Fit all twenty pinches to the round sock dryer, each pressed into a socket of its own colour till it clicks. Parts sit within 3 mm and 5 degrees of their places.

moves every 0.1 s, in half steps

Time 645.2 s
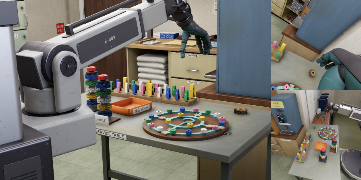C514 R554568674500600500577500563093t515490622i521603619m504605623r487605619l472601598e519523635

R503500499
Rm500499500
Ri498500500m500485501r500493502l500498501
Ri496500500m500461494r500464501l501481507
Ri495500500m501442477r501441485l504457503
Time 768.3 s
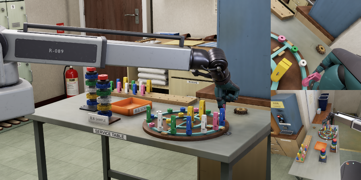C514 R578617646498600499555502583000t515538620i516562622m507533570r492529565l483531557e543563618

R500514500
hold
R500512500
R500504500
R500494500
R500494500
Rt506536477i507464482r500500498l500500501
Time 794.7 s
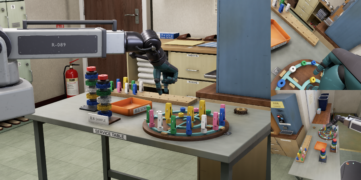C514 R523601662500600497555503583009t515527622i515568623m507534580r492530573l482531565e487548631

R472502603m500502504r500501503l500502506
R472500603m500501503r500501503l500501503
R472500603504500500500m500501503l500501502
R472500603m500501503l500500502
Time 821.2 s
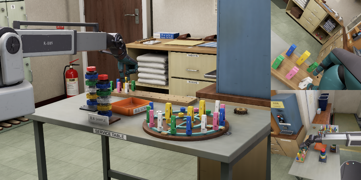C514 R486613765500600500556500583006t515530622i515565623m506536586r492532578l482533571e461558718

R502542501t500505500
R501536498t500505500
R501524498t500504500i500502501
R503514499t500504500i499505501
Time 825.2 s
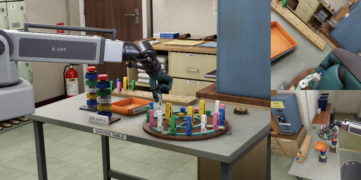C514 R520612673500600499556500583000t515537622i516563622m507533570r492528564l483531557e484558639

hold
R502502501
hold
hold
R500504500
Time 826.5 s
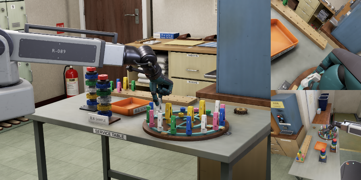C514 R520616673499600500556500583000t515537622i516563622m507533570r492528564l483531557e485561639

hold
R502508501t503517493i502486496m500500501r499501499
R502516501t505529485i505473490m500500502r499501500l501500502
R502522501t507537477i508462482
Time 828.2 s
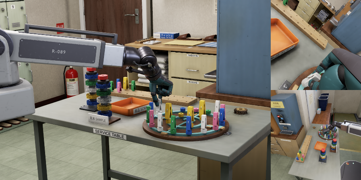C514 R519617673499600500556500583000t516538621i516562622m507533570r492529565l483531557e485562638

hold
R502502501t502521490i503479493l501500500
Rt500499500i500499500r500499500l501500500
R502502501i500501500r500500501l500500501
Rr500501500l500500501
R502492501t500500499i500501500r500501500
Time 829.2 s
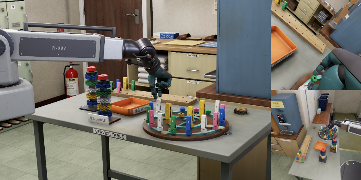C514 R518609678499600500556500583002t515533621i516566622m507533570r493529565l483531557e484556641

R478482588t501498500m500500503r500500502l500500502
R477492601t500496500m500500506r499501507
R477496601t500496501m499502511r499501506l500501508
R475496600m499502508r499502509
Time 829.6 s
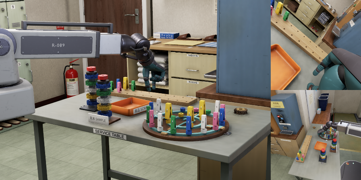C514 R513607699499600499556501583006t515529621i516566622m507533578r492530571l483531562e481554658

R475498600r499502507l499501507
R475500600i500501500m500501503r500501503l500500503
R476500598m500501503r500501503l500501505
R476498598503500499500m500501503l500501504
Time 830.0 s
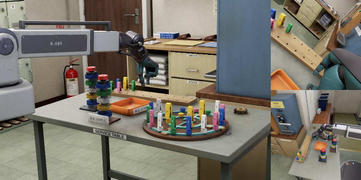C514 R508607721499600499556501583008t515528622i516566622m507535583r492531577l482532568e478553677

R476500598m500501503l500501502
R476500598m500501503l500500502
R476500598l500500501
R476500598m500501502
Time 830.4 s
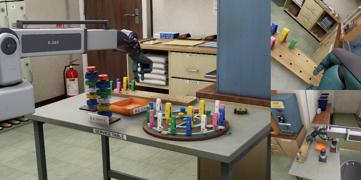C514 R502607743500600500556500583008t515528622i516567622m506536586r492532578l482532570e474554697

R475502600
R478502599
R479502597
R478504588
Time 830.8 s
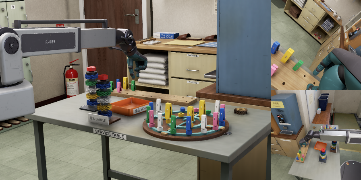C514 R497607765500600500555500583009t515528622i516567622m507537587r492532578l482532570e471554717

R480504578
R488506556
R492508534
R496506516
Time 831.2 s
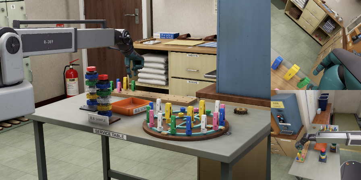C514 R494609776500600500556500583009t515528622i516567622m507537587r492532578l482532570e469556729

hold
hold
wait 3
R503498497
hold
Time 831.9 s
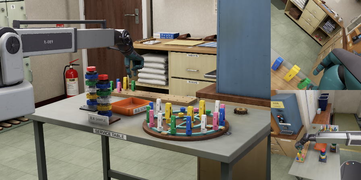C514 R494609776500600500555500583009t515528622i516567622m507537587r492532578l482532570e468556729

hold
hold
R502510501
R501524503t499502500i499503501
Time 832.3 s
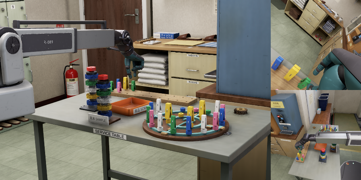C514 R494610776500600500555500583009t515528622i516567622m507537587r492532578l482532570e469557730

R501538503t500505500i499500500
R502544501i500499500
R503536499t500505500i500496500
R503526499t500504500
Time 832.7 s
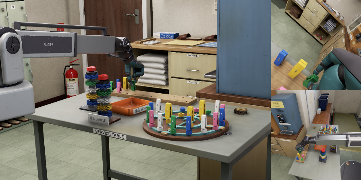C514 R494619776500600500555500583003t515533622i515566623m507537587r492532578l482532570e469564730

R503514499t500504500i500498500
R503508499t500504500i501497500
Ri501496499
Rt500500499i500499500
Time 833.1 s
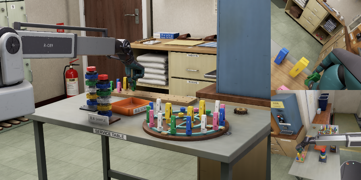C514 R494620776500600500555500583000t515536622i516564622m507537587r492532578l482532570e469566730

Rt501512495i501487497m500499498r500499497l500500499
Rt503524488i504476492m500498496r500499496l501499497
R501498498t504528485i505470489m500498496l502499496
R501488498t503523489i504476492m500498496r500499496l502499496
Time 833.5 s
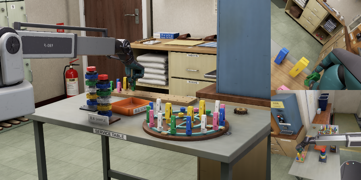C514 R494620776500600500555500583000t515538621i518562622m507535583r492531575l483531567e469566730

R503474497t503519491i501480493m500498496r500499496l502500496
R510456487t503517493i500481494m500498496r500499496l501499496
R520442474t504515494i499483495m500499496r500499496l501499496
R536448450t504514494i502485496m500499496r500499496l500499496
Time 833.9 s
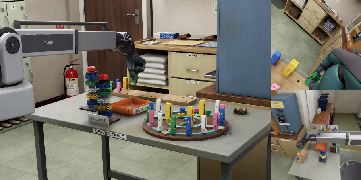C514 R497610772500600500555500583000t515537621i516563622m507533579r492529571l484530562e470558727

R552460428i502486496m500499496r500499496
R561474415t502513495m500499496r500499496l500500498
R564482414m500499496r500499496l500501498
R564488414t501512496i502487497m500499496r500500496
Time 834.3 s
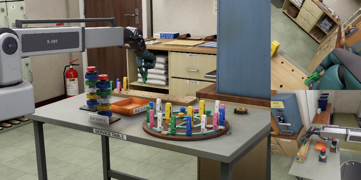C514 R510605754500600501555500583000t516537621i516563622m507532574r492528567l483530558e480553712

R565492412m500500496r500500496
R565494412498500499500l500501499
R565496412m500501498r500500497
R562498413
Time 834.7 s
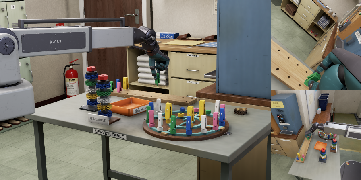C514 R523604735500600500555500583000t516537622i516563622m507532571r492528564l483531556e491551695

R562498413
R564498414
R564500414
R562502413
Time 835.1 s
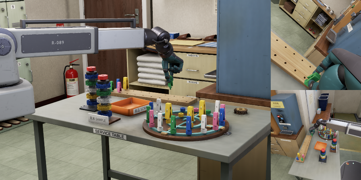C514 R537603716500600500555500583000t516537622i516563622m507533570r492528564l483531556e503551679

R562502413
R564502414
R564504414
R564506414
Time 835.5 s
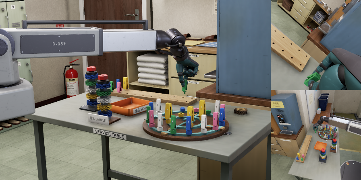C514 R550604697500600500555500583000t516537622i516563622m507533570r492528564l483531556e514552663

R562506413
R562508413
R561512415
R556518422
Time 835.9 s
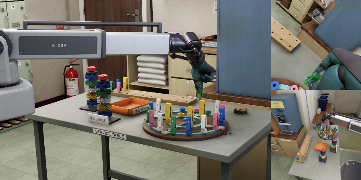C514 R564606679500600500555500583000t516537622i516563622m507533570r492528564l483531556e527553647

R548524436
R532526459
R514526482
R504518495
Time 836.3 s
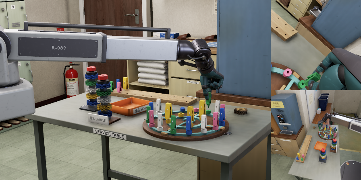C514 R569612671500600500555500583000t516537622i516563622m507533570r492528564l483531556e533558639

hold
hold
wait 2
R499500502
R498500504
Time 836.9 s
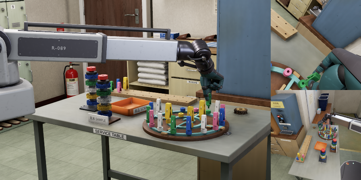C514 R569612671500600500556500583000t516537622i516563622m507533570r492528564l483531556e533559639

hold
hold
hold
R500504500502500501500
R499510497504500502500
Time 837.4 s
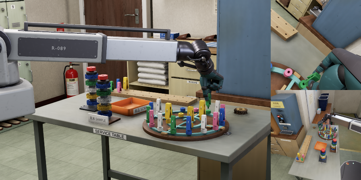C514 R569613671500600501555499583000t516537622i516563622m507533570r492528564l483531556e533559639

R499512497
R500512500
R502512501
R502512501
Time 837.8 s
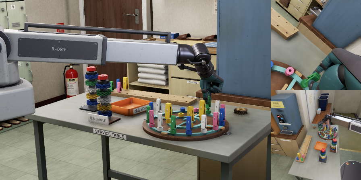C514 R569615671499600502556499583000t516537622i516563622m507533570r492528564l483531556e533562639

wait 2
R500500500
hold
R500502500t501515493i502483495m500500501r500501499l501500502
R500508500t503527486i505470489m500500502r500501500l501500503
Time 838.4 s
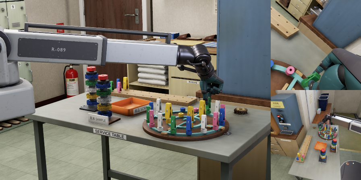C514 R569616671499600502556499583000t516537621i516562622m507533571r492529564l483531557e533562639

R500514500t505536477i508460480m500500501l501500502
R502520501t506537477r499500499
R502528501t506538477i508459479m500500499l501500500
R500530500t506537477
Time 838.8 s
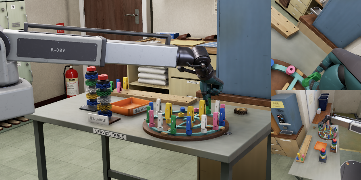C514 R569617671500600502556498583000t515539621i516563622m507533571r492529565l483531557e533564638

R502530501m500500499r500500498
R502522501
R502516501
R502514501
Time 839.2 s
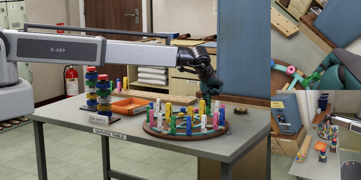C514 R569617671500600502556498583000t515538621i516562622m507533571r492529565l483531557e533564639

hold
hold
R502504501
R502496501
R500494500
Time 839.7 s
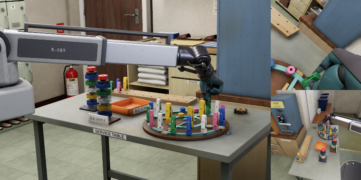C514 R569617671499600502556499583000t515538621i516562622m507533571r492529565l483531557e533563639

R500496500
hold
hold
R502502501t503521491i504478493r500500499l500499500
Rt500501500i500501500r500500499l500500499
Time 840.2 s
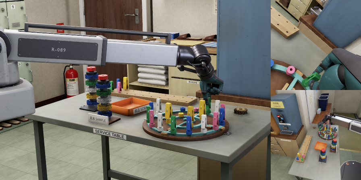C514 R569617671499600502556499583000t515538621i516562622m507533571r492529564l483531557e533563639

R500502500t500499500r499500500l500501500
R500500500r500500501l500501500
R502490501t499500499i499500500r500500501
R498476504t500499499
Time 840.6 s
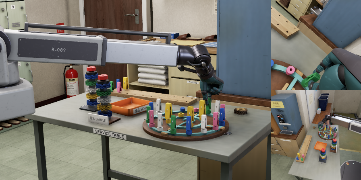C514 R569616671499600502556499583000t515536622i516564622m507533571r492529565l483532556e533562639

R488462514t500495499i499504500m500500501l501500501
R473456528t500492500m500502505r499501505l500500504
R452468552t500493501i500503500m500502510r499501506l500500509
R436484571t500496501i500500501m500501506l499500510
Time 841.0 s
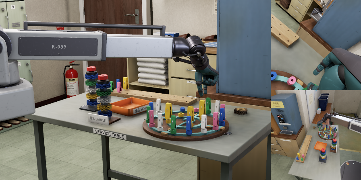C514 R563608677500600502556499583007t515530621i515568623m507534575r492529569l483531560e527555644

R428492578t500499501m500502509r500501503l500500506
R428496578500500500500m499502507r500501503
R428498580i500499500m500501506r500501503l500501502
R426498580500500500500m500501504r500501503l500501502
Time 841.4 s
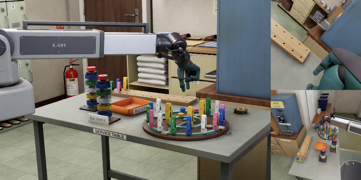C514 R547607695500600501556499583008t515528622i515567623m506536584r492531574l482531566e513554658

R426498580r500501503l500501502
R428500578l500501502
R428500578r500500502l500500504
R428500578
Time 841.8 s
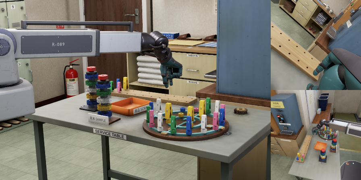C514 R531607712500600501556499583008t515528622i515567623m507536586r492532577l482532568e498554673

R428500578l500500501
R428500578500500500500l500500501
R428500578
R428500578
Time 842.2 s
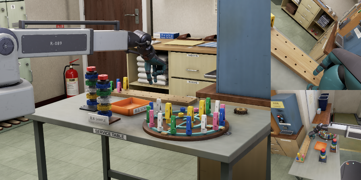C514 R515606729500600500556499583008t515528622i515567623m507536586r492531578l482532570e484554687

R428500578
R429502577
R429502577
R428502578
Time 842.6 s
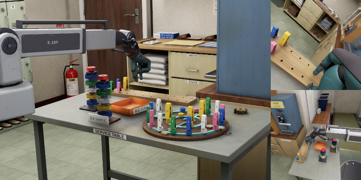C514 R499607747500600500556499583008t515528622i515567623m507536586r492531578l482532571e471554702

R428502578499500502500
R429504577
R435504573
R443506563
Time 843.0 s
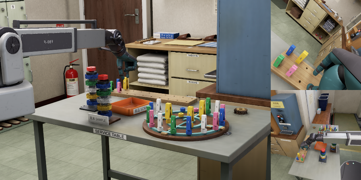C514 R483608763500600500556500583008t515528622i515567623m507536586r492531578l482532571e458554717

R457506545
R476506527
R488504512
hold
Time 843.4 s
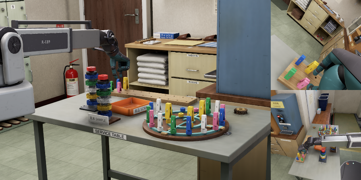C514 R476609771500600500556500583008t515528622i515567623m507536586r492531578l482532571e453556724

hold
hold
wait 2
R505500498
hold
